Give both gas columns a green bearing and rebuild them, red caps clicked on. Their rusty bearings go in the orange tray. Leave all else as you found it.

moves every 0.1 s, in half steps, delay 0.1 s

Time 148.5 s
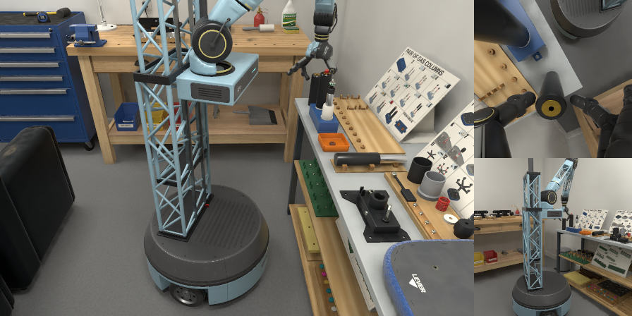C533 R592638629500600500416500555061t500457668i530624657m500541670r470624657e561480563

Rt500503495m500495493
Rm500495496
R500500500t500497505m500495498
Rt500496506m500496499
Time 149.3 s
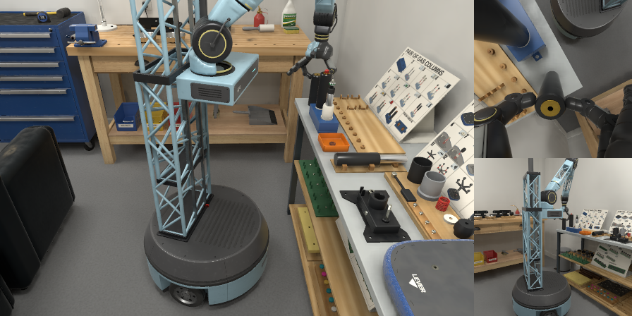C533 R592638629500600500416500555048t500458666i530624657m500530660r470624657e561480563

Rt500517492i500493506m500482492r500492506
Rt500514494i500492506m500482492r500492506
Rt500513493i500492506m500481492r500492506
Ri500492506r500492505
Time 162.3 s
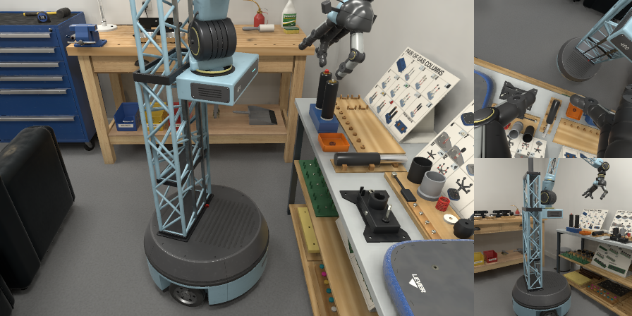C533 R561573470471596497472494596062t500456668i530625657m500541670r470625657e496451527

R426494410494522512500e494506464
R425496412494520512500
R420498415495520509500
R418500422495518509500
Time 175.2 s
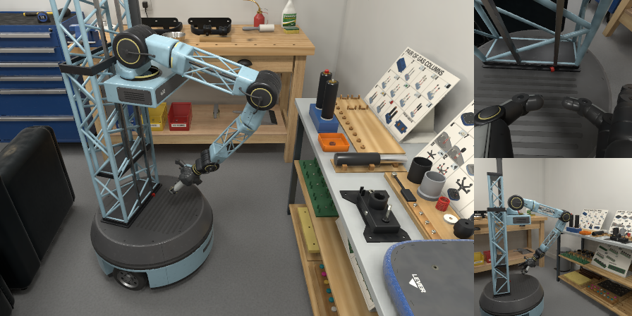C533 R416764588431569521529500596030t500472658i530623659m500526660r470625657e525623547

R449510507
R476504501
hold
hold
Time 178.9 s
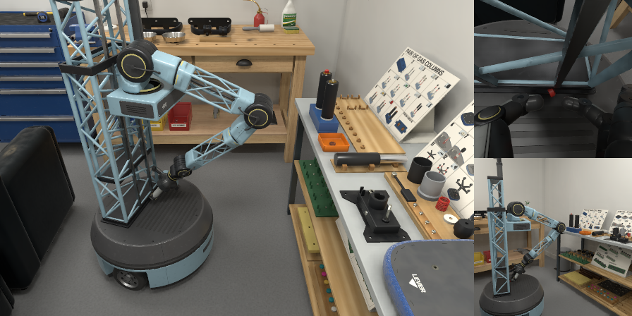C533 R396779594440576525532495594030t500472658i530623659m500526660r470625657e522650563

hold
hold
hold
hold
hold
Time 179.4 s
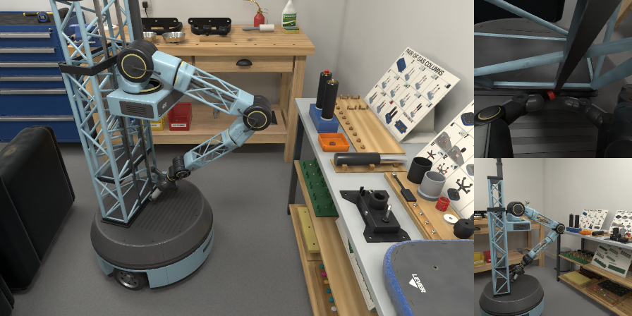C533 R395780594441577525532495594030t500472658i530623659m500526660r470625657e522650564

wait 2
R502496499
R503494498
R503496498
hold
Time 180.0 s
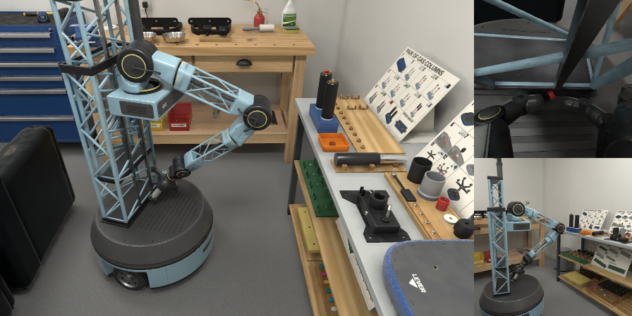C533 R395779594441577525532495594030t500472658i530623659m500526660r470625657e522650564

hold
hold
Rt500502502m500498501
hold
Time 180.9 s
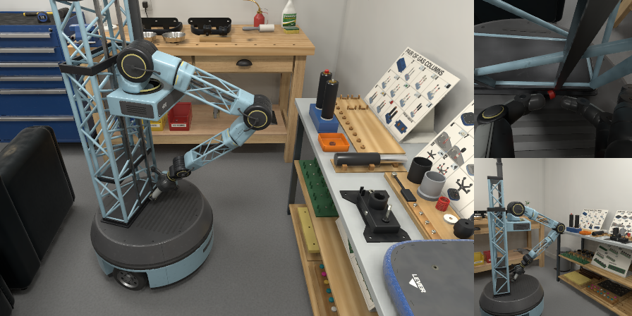C533 R395779594441577525532495594025t500474661i530623659m500523662r470625657e522649563

hold
Rt500502501
Rt500503501m500498501
hold
Rt500503501
Rt500503500m500498500
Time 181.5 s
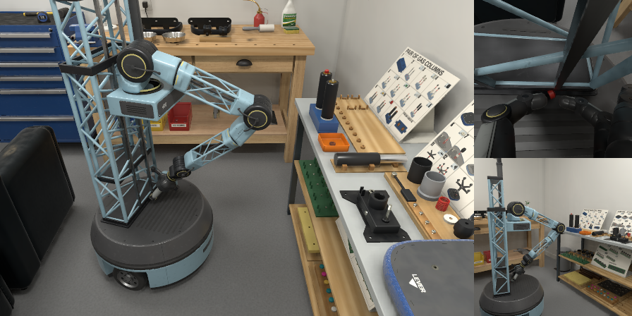C533 R395779594441577525532495594019t500478663i530623659m500520663r470625657e522649563

Rt500503500m500498501
Rt500504500
Rm500498501
Rt500503500
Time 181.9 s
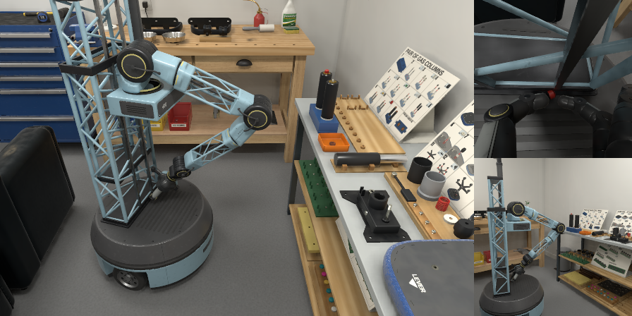C533 R395779594441577525532495594014t500482664i530623659m500518664r470625657e522649563

Rt500503500
Rt500503500m500498501
Rt500503500
hold
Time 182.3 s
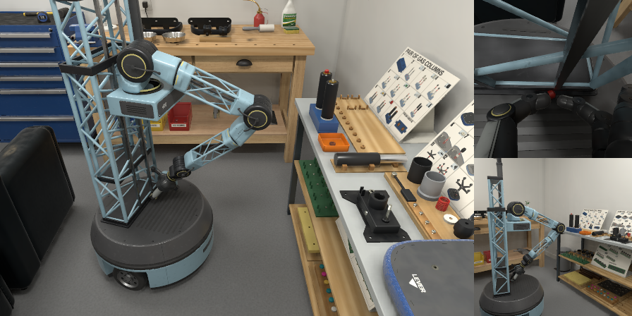C533 R395779594441577525532495594008t500485664i530623659m500516665r470625657e522649563

Rm500498500
hold
Rm500498501
Rt500500501
Rm500498501
hold
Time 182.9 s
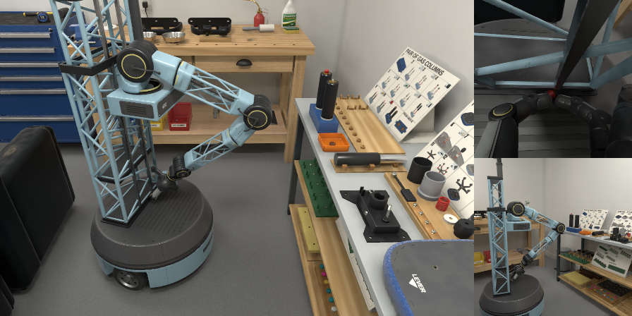C533 R395779594441577525532495594004t500486665i530623659m500513666r470625657e522649563

hold
Rm500498500
hold
hold
Rm500498500
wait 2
Rm500500501
hold
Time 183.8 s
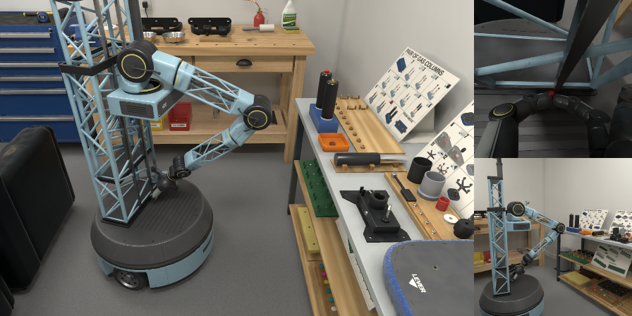C533 R395779594441577525532495594001t500486665i530623659m500510666r470625657e522649563

hold
Rm500500501
Rm500501501
hold
R502498499m500501501
R503496498
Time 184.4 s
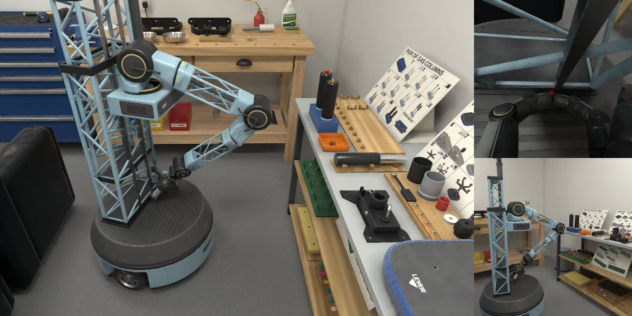C533 R395779594441577525532495594002t500486665i530623659m500511668r470625657e522649563

R502498499
Rm500501501
hold
Rt500500501
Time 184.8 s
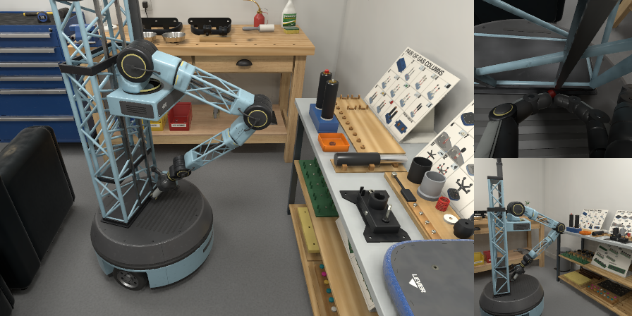C533 R396778594441577525532495594003t500486665i530623658m500512669r470625657e523649563

Rm500501501
hold
Rt500497501m500504502
hold
Rt500496501m500504501
Rt500495502m500504502
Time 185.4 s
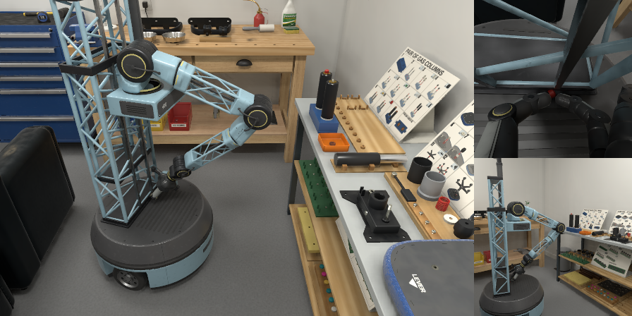C533 R396778594441577525532495594008t500484667i530623658m500515671r470625657e523649563

Rt500495502m500504501
Rt500496502m500504501
Rt500497502m500504501
Rt500498502
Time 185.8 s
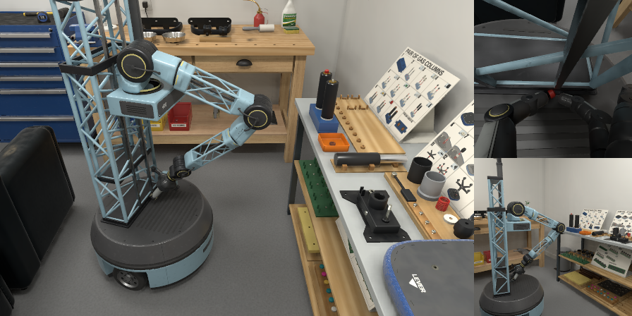C533 R396778594441577525532495594018t500478670i530623658m500520672r470625657e523649563

Rt500498502
Rt500498502m500501501
Rt500498502
Rt500497502
Rt500497502m500501501
Rt500497502
Rt500497502m500501501
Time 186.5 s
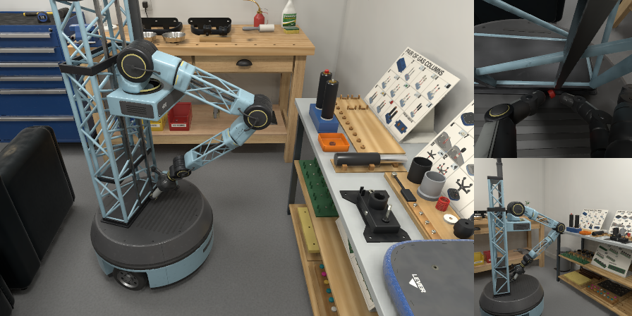C533 R396778594441577525532495594029t500471675i530623658m500524675r470625657e523649563

Rm500501501
Rt500498501
Rm500501501
Rm500501501
Rm500501501
Rm500501501
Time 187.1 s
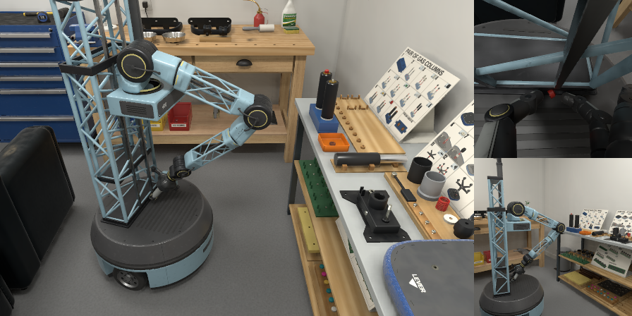C533 R396778594441577525532495594033t500470676i530623658m500525676r470625657e523649563

Rm500501501
Rm500501501
Rm500502501
hold
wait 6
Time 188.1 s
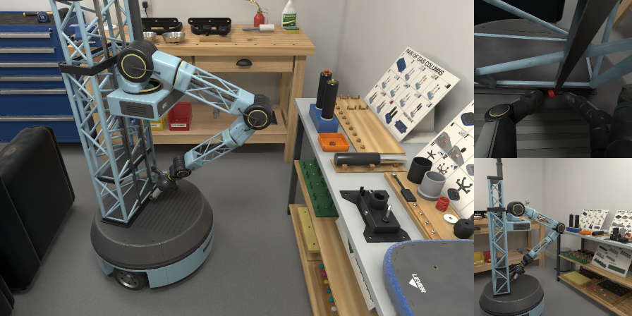C533 R396778594441577525532495594035t500469676i530623658m500528678r470625657e523649563

hold
hold
hold
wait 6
Re500500510
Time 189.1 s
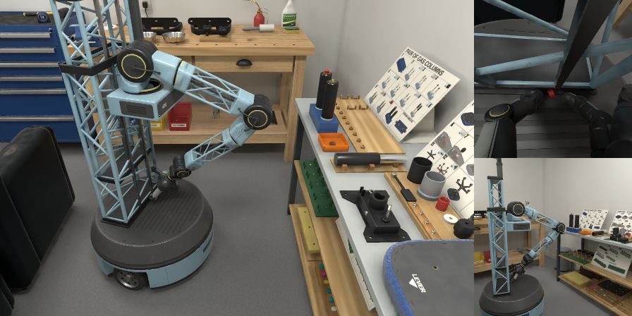C533 R396778594441577525532495594035t500469676i530623658m500528678r470625657e523649563

Re503500526
Re503500536
R500500500e503498539
Re501498540
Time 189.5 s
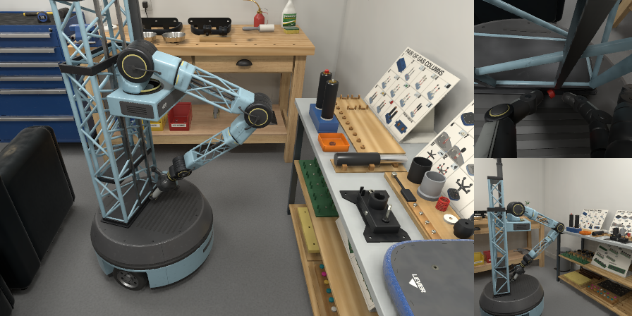C533 R396778594441577525532495594035t500469676i530623658m500528678r470625657e523649570

Re501498543
Re500498546
Re499498550
R500500503497498500500e498498558
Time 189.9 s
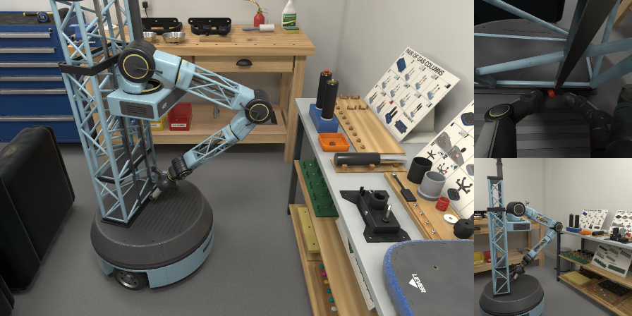C533 R396778594441577525532495594035t500469676i530623658m500528678r470625657e523648577

R498502504496496501500e495496565
R498502504496498501500
hold
hold
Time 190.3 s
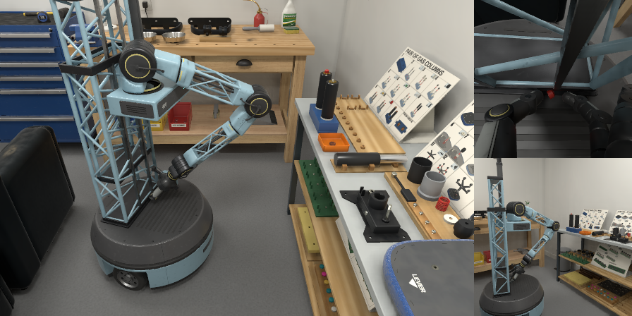C533 R395779594440577522531497595035t500469676i530623658m500528678r470625657e522648588

Rt500502500m500499500
Rt500501501
Rt500501501
Rt500501501m500499501
Rt500502500m500499500
Rt500502500m500499500
Rt500503500m500499500
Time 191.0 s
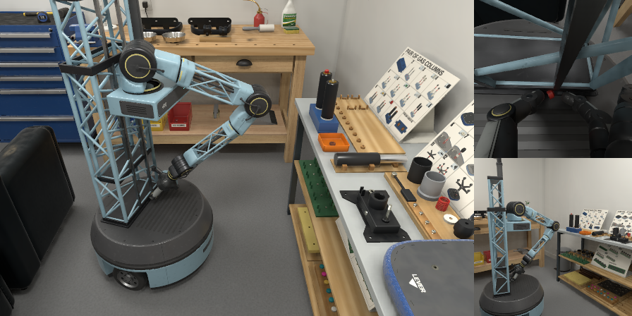C533 R395779594440577522531497595032t500471677i530623658m500527678r470625657e522648588

Rm500499500
Rt500503500
Rt500503500
Rt500503500m500499501
Rt500503499m500499500
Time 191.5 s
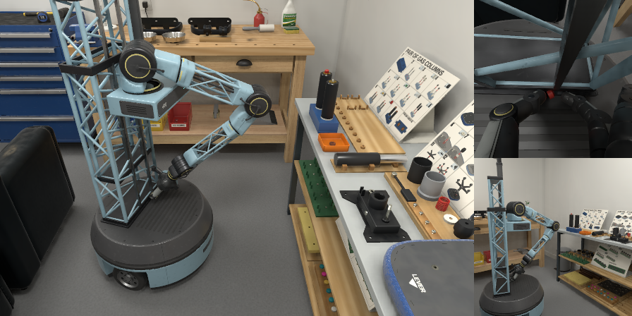C533 R395779594440577522531497595028t500475677i530623658m500526678r470625657e522648588

Rt500503499m500499500
Rt500504499m500498500
hold
Rt500503500
Rm500498500
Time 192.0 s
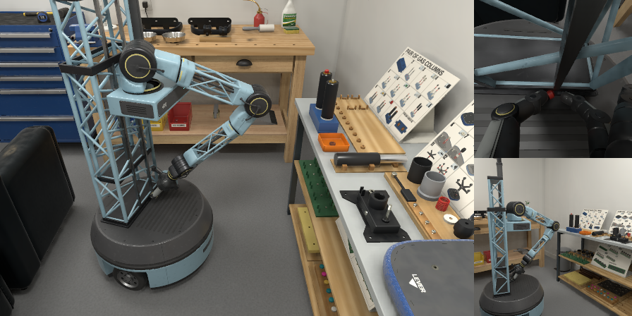C533 R395779594440577522531497595022t500479676i530623658m500524679r470625657e522648588

hold
Rt500501500
Rm500498500
hold
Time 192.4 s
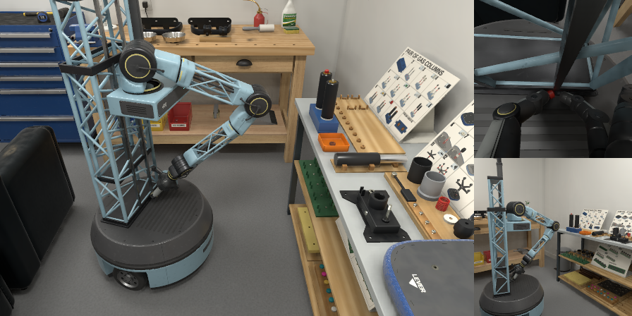C533 R395779594440577522531497595018t500481676i530623658m500522679r470625657e522648588

hold
Rm500498500
hold
Rm500498500
Rm500498500
Rm500498500
Rm500498500
Rm500498500
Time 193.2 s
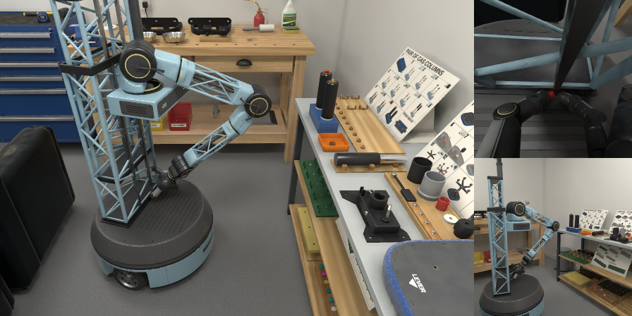C533 R395779594440577522531497595013t500481676i530623658m500517679r470625657e522648588

Rm500497500
hold
Rm500497499
Rm500497499
Rm500497499
Rm500497500
Rm500497500
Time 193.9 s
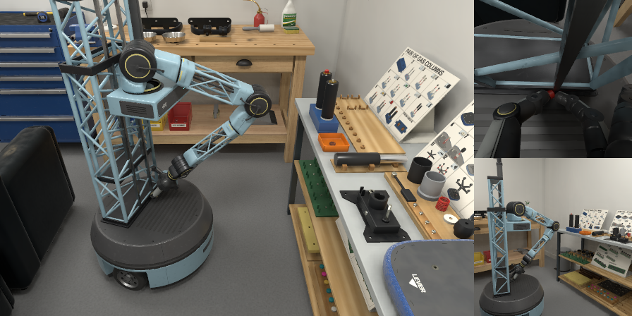C533 R395779594440577522531497595009t500481676i530623658m500513678r470625657e522648588

Rm500497499
Rm500496499
Rm500496498
Rt500501500
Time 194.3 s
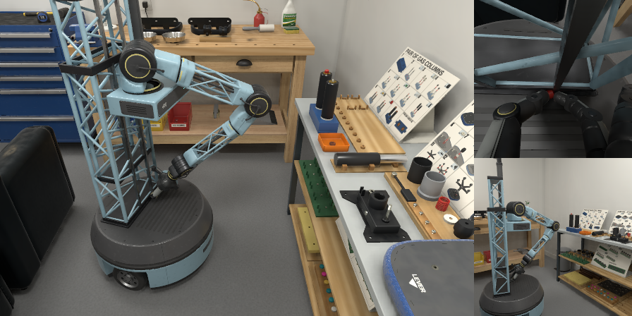C533 R395779594440577522531497595006t500481676i530623658m500510677r470625657e522648588

Rm500496499
Rt500502499
Rt500503499
Rt500504499
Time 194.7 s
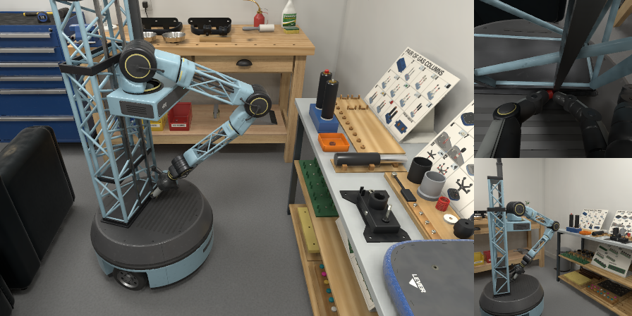C533 R395779594440577522531497595006t500481676i530623658m500509677r470625657e522648588

Rt500504498
hold
R503500498
R508498497
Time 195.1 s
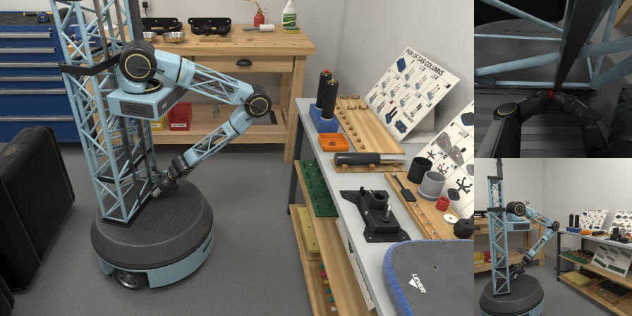C533 R395779594440577522531497595005t500482675i530623658m500510678r470625657e522648588

R515498496
R518498494
R519498492
R521498491
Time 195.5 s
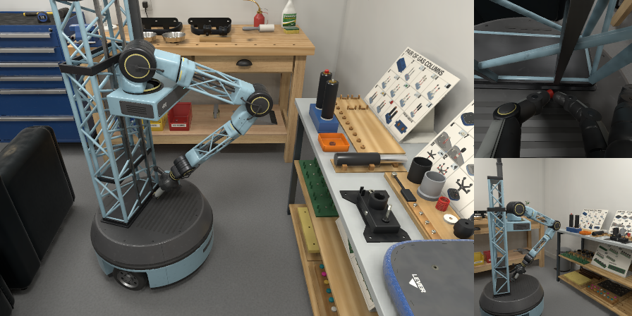C533 R399778593440577522531497595004t500482675i530623658m500510678r470625657e524645584

R521498494
R516498495
R509498498
hold
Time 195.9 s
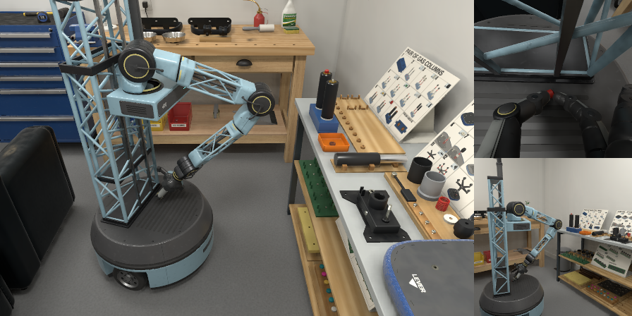C533 R403778592440577522531497595004t500482675i530623658m500510678r470625657e525642580

R500500500
hold
R502500499
R511498494
R523498490
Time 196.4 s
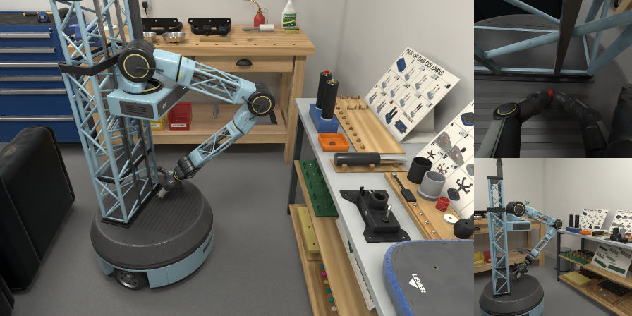C533 R403778592440577522531497595004t500482675i530623658m500510678r470625657e525642580

R533498484
R539498482
R542496479
R544496481
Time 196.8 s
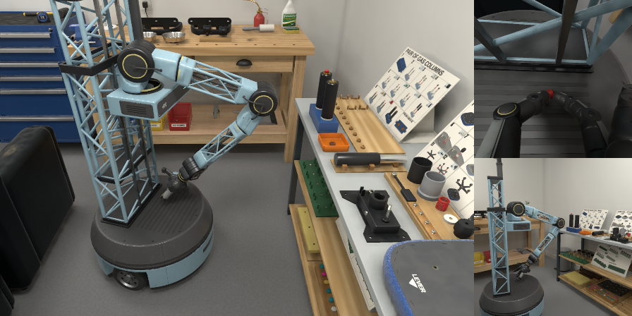C533 R410777589440577522531497595004t500482675i530623658m500510678r470625657e527638570

R544496481
R539498482
R536498484
R528498488
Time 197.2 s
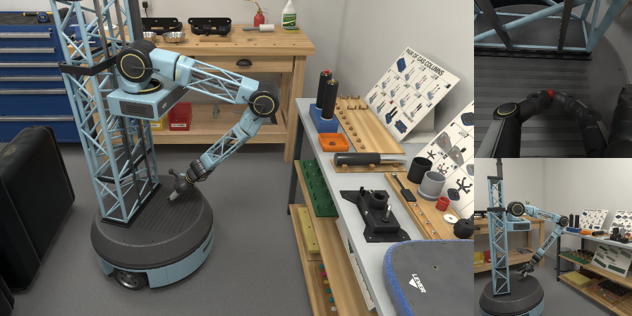C533 R420777585440577522531497595004t500482675i530623658m500510678r470625657e528630552

R517498492
hold
R500500500
hold
hold
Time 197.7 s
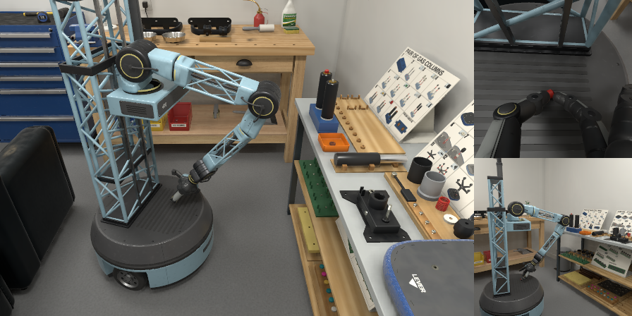C533 R422777584440577522531497595004t500482675i530623658m500510678r470625657e527629548

R500492500
R500478500e503478508
R500464500e502464509
R500452500e501452504
R500446500e501448502
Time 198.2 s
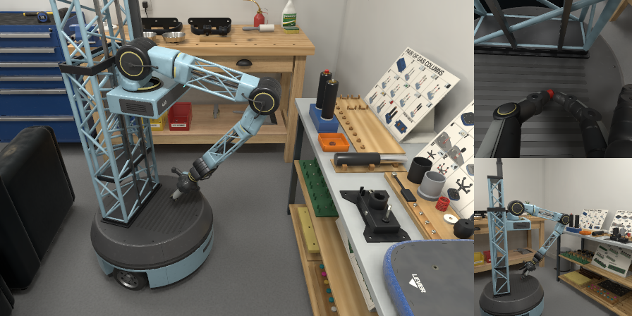C533 R422772584440577522531497595004t500482675i530623658m500510678r470625657e528624549

R500452500e500452500
R500456500e500456500
R500458500e499460498
R500460500e500460497
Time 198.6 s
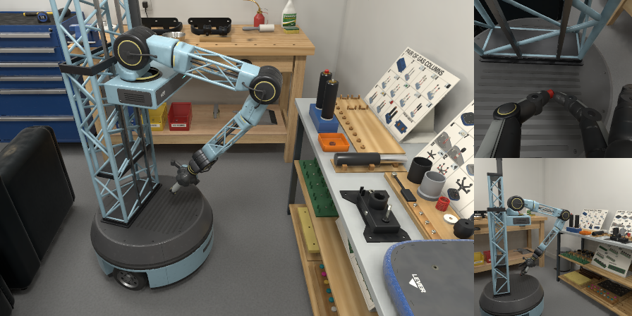C533 R422762584440577522531497595004t500482675i530623658m500510678r470625657e528614550

R498464501e499464498
R500460500e499460498
R500456500e499458498
R500464500e498464497
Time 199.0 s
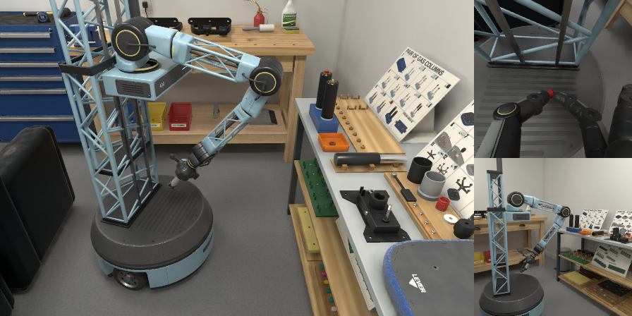C533 R422753584440577522531497595004t500482675i530623658m500510678r470625657e528605550

R500478500e496478495
Re496492495
Re499498496
hold
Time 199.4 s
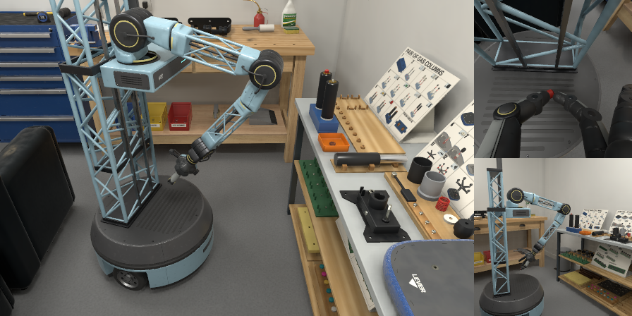C533 R422748584440577522531497595004t500482675i530623658m500510678r470625657e527600549

hold
hold
R515494503
R536490507
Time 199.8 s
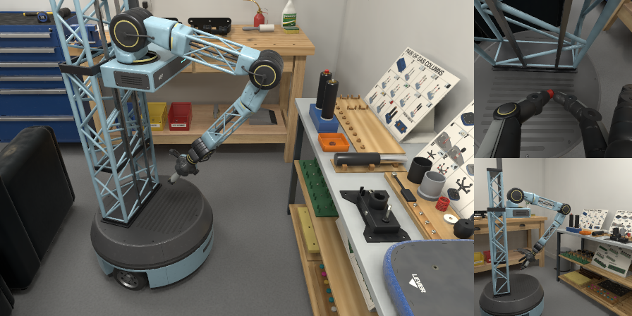C533 R422748584440577522531497595004t500482675i530623658m500510678r470625657e528600549

R564482513498504497500
R583474518498510494500
R595466524495518491500
R597464525494524487500
